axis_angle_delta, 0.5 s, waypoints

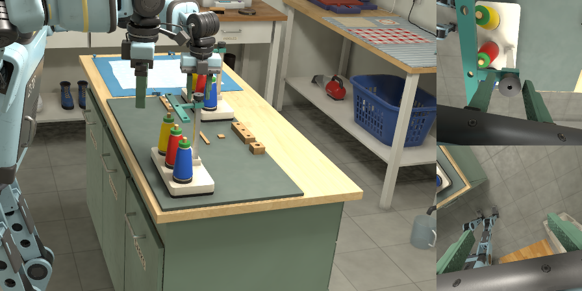R 400 -408 432, 0 0 -100, 0 -100 0, 110. L 552 12 273, 0 0 -100, 100 9 0, 42. Base. Camera 438 -1736 936, 9 90 -42, 99 -7 8

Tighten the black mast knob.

right position: 0.0 0.0 0.0
left position: 0.0 -0.1 0.0; rotation: -0.10 0.62 -0.78 0.1; gripper: 0.0
base: 0.0 0.0 0.0
